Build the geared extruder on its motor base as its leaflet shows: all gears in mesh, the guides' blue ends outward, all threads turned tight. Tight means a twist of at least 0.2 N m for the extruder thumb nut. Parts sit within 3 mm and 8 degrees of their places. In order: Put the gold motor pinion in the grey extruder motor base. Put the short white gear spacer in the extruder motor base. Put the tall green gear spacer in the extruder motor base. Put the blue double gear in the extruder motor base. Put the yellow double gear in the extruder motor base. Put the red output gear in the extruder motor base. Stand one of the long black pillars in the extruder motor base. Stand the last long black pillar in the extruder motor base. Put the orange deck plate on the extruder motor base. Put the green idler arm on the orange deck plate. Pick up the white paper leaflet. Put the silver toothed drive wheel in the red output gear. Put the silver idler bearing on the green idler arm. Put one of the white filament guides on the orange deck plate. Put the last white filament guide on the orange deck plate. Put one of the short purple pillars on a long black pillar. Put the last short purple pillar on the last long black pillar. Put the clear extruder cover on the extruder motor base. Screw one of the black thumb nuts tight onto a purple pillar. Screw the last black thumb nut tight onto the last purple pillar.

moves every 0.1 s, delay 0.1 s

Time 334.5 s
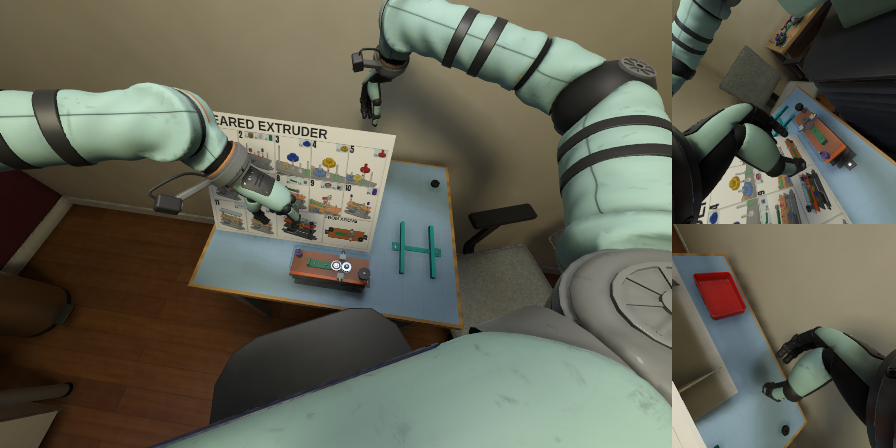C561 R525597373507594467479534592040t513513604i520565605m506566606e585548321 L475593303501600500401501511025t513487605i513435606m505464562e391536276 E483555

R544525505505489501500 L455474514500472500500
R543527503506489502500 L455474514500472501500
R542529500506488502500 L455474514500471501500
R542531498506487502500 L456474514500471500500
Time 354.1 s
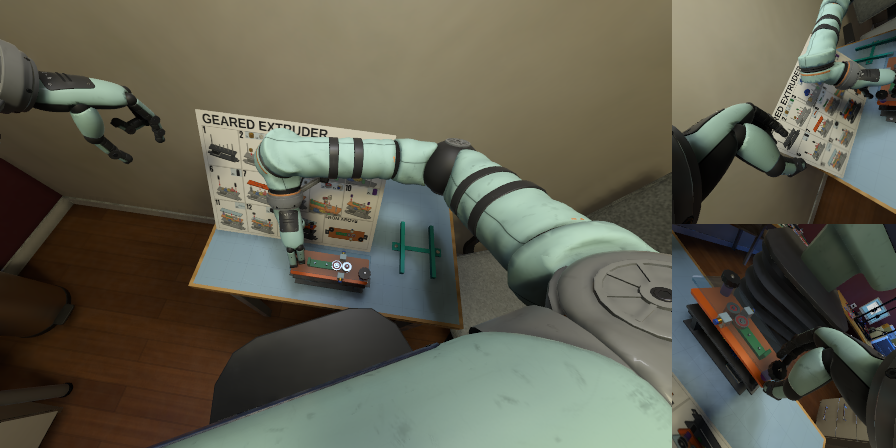C561 R482624302500600500506500400034t513516604i520563605m506562605e550580321 L430569319500600500437500422025t513487605i513435606m505464562e374517242 E483555

Rt500504500i500495500m500495500
Rt500504500i500495500m500495500
Rt500504500m500495500
Rt500504500i500495500m500495500
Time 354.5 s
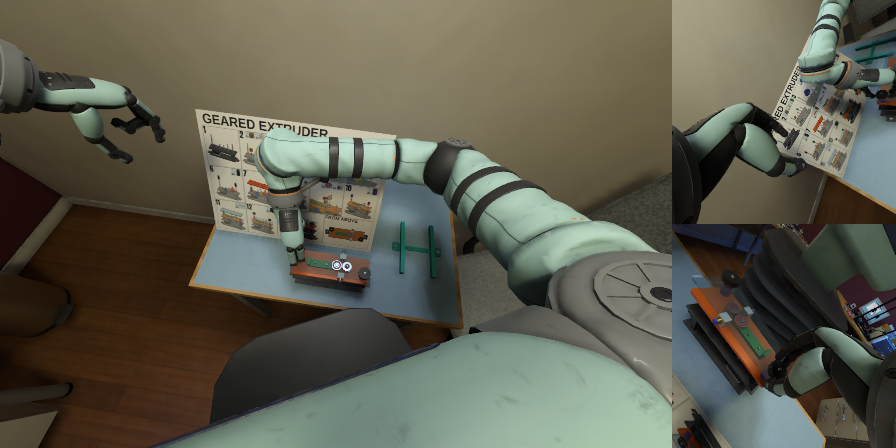C561 R482624302500600500506500400025t513520604i520559605m506557605e550580321 L430569319500600500437500422025t513487605i513435606m505464562e374517242 E483555

R502500500501501500500t500499500i500495500m499500500
R501500500501507500500i500495500
R501500500500514500500t500506499i500498499m500497499
R501501500500517501500t501516496i499494497m500492497
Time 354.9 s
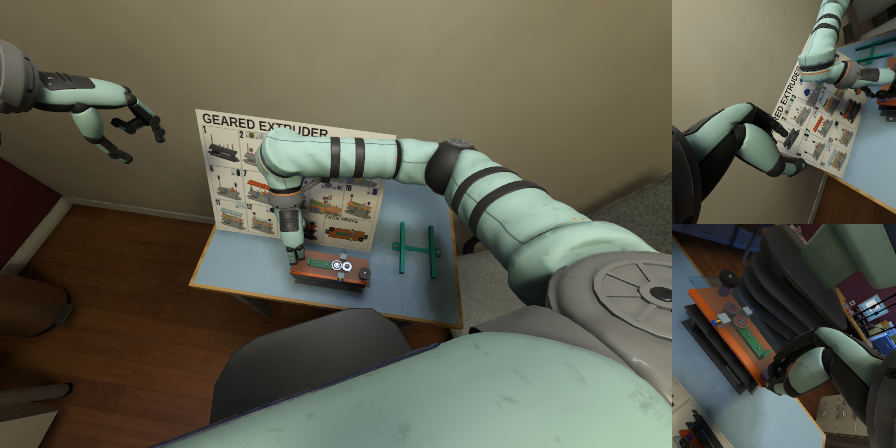C561 R483624302501600500499500400023t513520605i521555606m505556605e552580321 L430569319500600500437500422025t513487605i513435606m505464562e374517242 E483555

R501501500500517501500t502524492i498490496m500488495
R501500500500517500500t503524491i498489496m499488495
R500500500500517500500i498489497
R500500499501517500500t504522492
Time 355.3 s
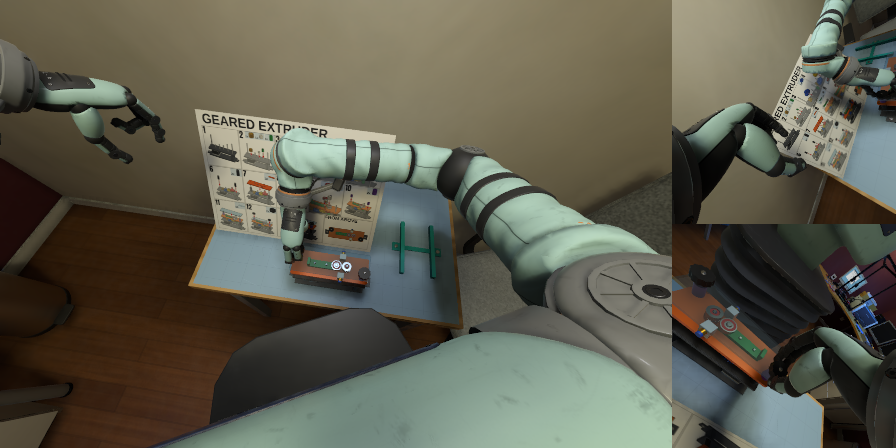C561 R483624302500600500473500404018t511524604i520554605m505555605e559583319 L430569319500600500437500422025t513487605i513435606m505464562e373517242 E483555

R500499499501517500500
R500500500500518500500t505522492
R500500500500518500500
R500500500500517500500
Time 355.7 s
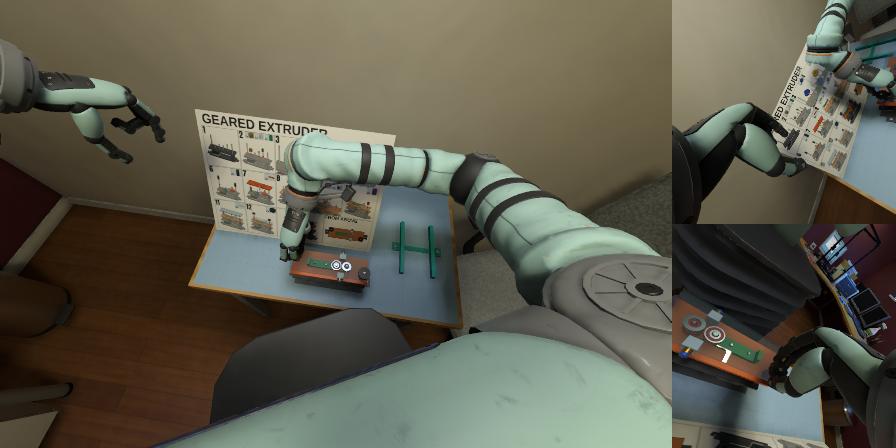C561 R482624302500600500452500412017t511524604i521553605m505554605e563584318 L430569319500600500437500422025t513487605i513435606m505464562e373517242 E483555

R499500500500517501500e511508493
R500500500500517501500
R500500500501517500500
R500500500501518500500
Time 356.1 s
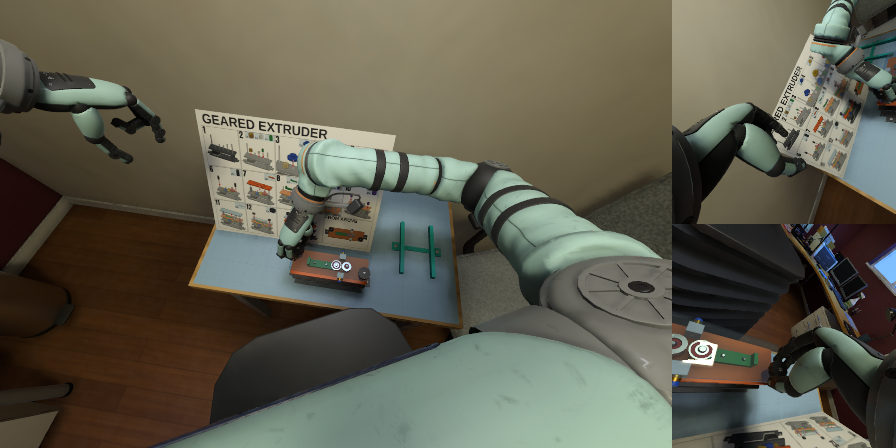C561 R482625302500600499431499428017t512524604i521553605m505554605e568587316 L430569319500600500437500422025t513487605i513435606m505464562e373517242 E483555

R500500500500518500500
R500500500500517500500
R500500500500517500500
R500500500500518500500
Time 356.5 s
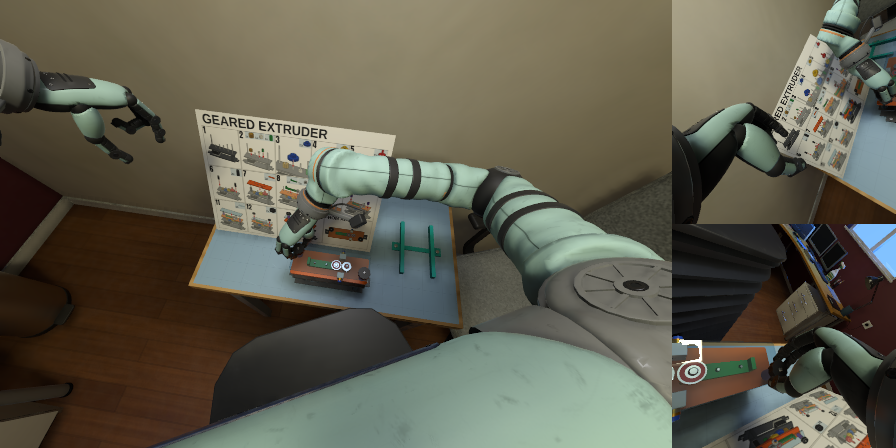C561 R482624303500600500415500448017t511524604i521553605m505554605e573588314 L430569319500600500437500422025t513487605i513435606m505464562e373517242 E483555

R500500500500516500500
R499500500500510500500t507522492
hold
hold
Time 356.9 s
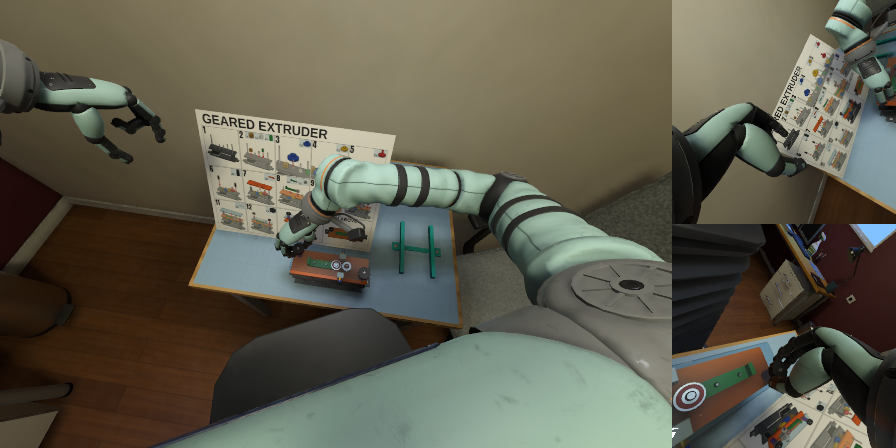C561 R482624303500600500406500467017t510524604i521553605m505554605e575589312 L430569319500600500437500422025t513487605i513435606m505464562e373517242 E483555

hold
R500500500501508500500t508523491i497489496e502507495
R500500500501515500500
R500500501500517500500
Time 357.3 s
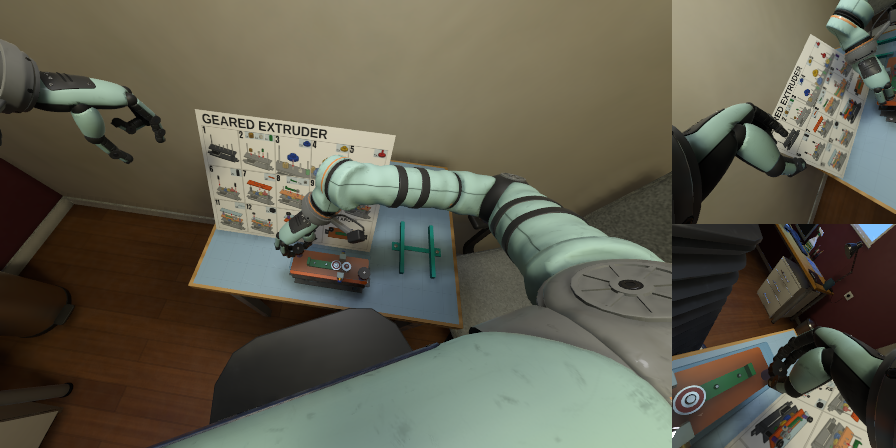C561 R482624302500600500404500472017t511524604i521553605m505554605e576590311 L430569319500600500437500422025t513487605i513435606m505464562e373517242 E483555

R500500501500516500500
R500500500501511501500
hold
R500500501500501500500
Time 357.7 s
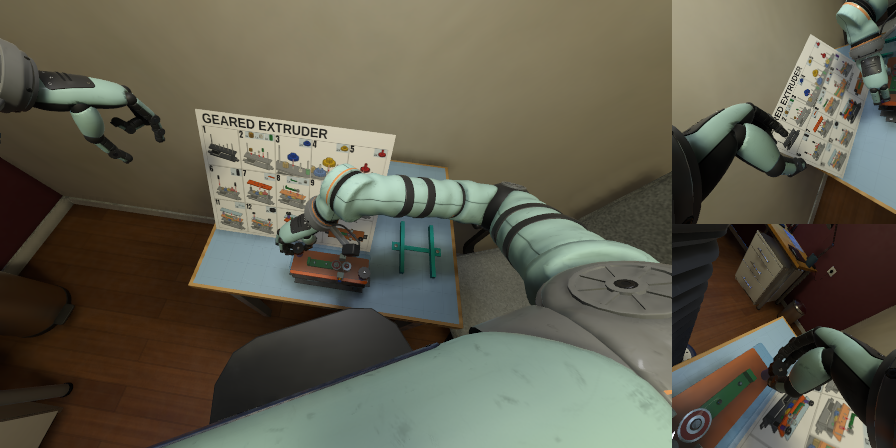C561 R482624303500600500400500493017t511523604i520553605m505554605e577593309 L430569319500600500437500422025t513487605i513435606m505464562e373517242 E483555

hold
hold
R500500500500508500500
R500500500500515500500
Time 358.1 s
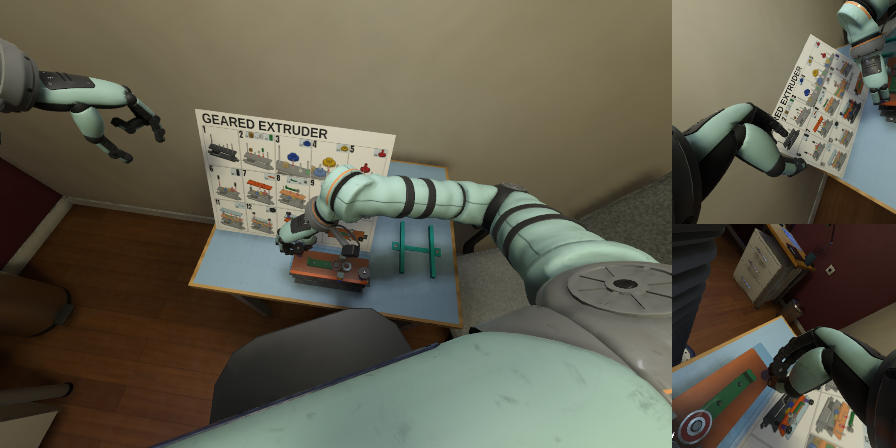C561 R482624303500600500400500493017t511523604i520553605m505554605e577593309 L430569319500600500437500422025t513487605i513435606m505464562e373517242 E483555

R500500501501517500500
R500500501501516500500
R500500501500511500500
Rt509523491
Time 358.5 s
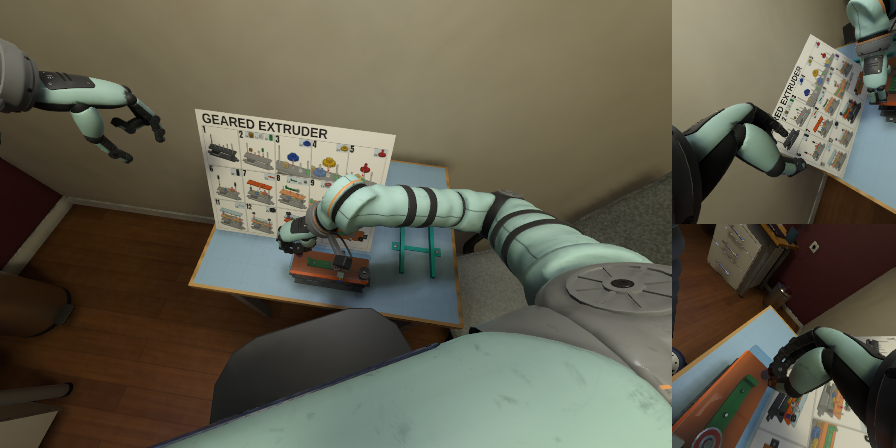C561 R482624303500600500401500516017t511523604i520553605m505554605e577596307 L430569319500600500437500422025t513487605i513435606m505464562e373517242 E483555

hold
hold
R500500500501508500500
R500500500501515500500
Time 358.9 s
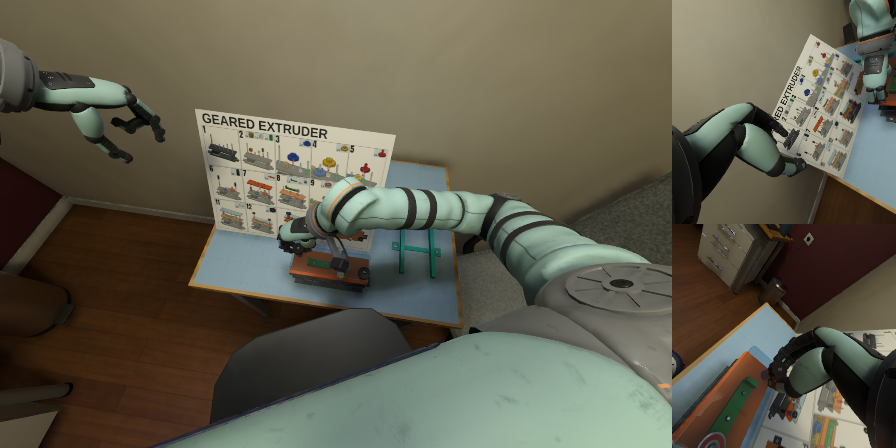C561 R482624303500600500402500519017t511523604i520553605m505553605e577596306 L430569319500600500437500422025t513487605i513435606m505464562e373517242 E483555

R501500500500517500500
R501500500500517500500
R500499501501511500500
hold
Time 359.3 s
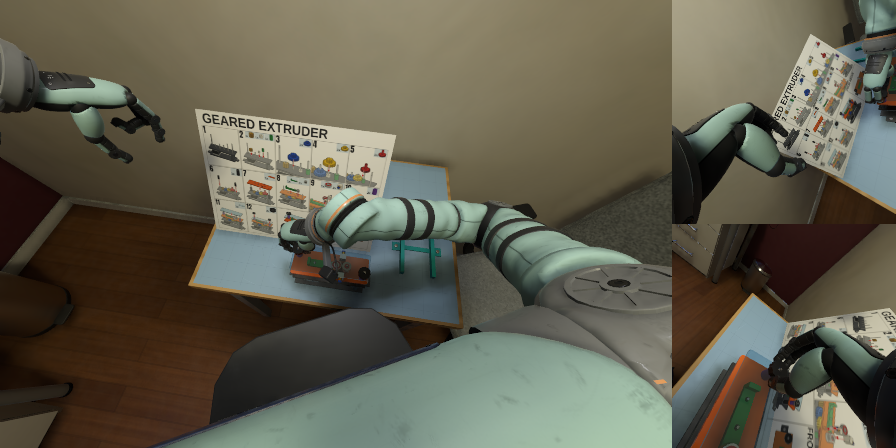C561 R482624303500600500410500543017t510523604i520553605m505554605e574601303 L430569319500600500437500422025t513487605i513435606m505464562e374517242 E483555

Rt511524491
R501500501500501500500
hold
R501500500500502500500
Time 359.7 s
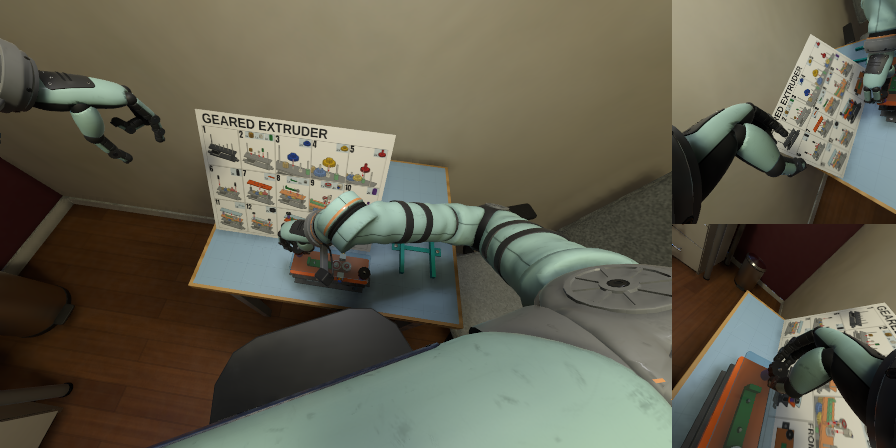C561 R482624303500600500410500544018t511523604i520553605m505553604e574601303 L430569319500600500437500422025t513487605i513435606m505464562e373517242 E483555

R501500500500508500500
R501500500500514500500
R501500500501517500500
R501500500501517500500
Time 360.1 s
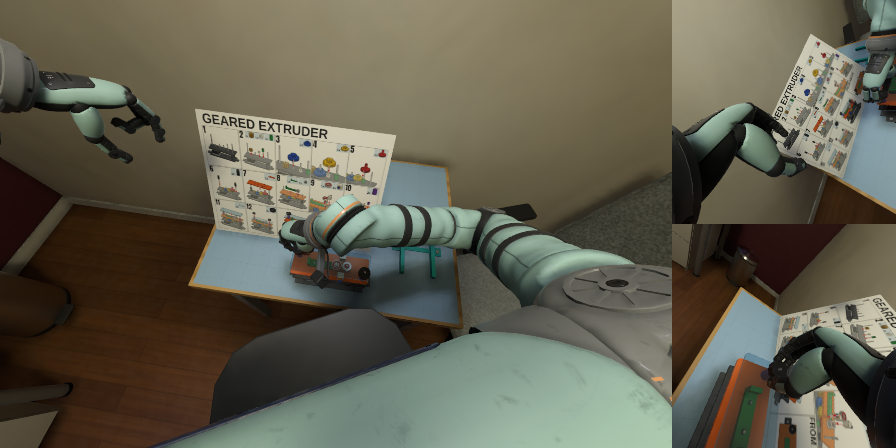C561 R482624303500600500415500553018t511523604i520553605m505553604e572603302 L430569319500600500437500422025t513487605i513435606m505464562e374517242 E483555

R501500501500511500500
hold
hold
R501500500501509500500
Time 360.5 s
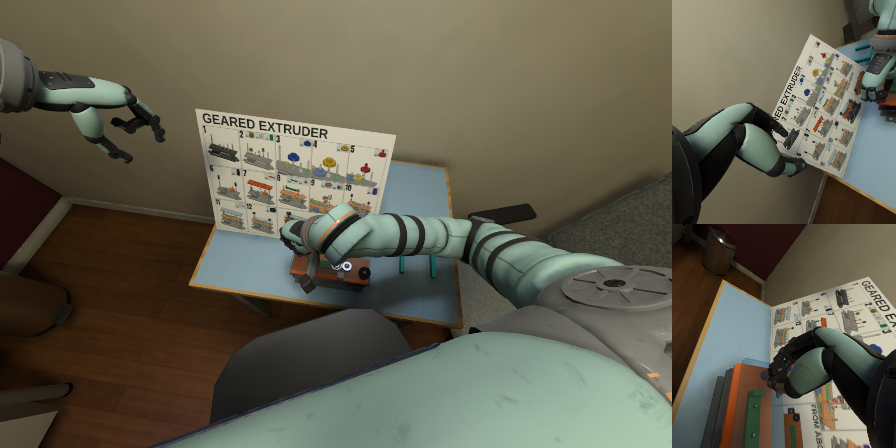C561 R482624303500600500424500565018t511523604i520553605m505553604e570606299 L430569319500600500437500422025t513487605i513435606m505464562e374517242 E483555

R501500500501516500500
R501500500500518500500
R500500499500516500500
R499500499501510500500i498488496m500493497
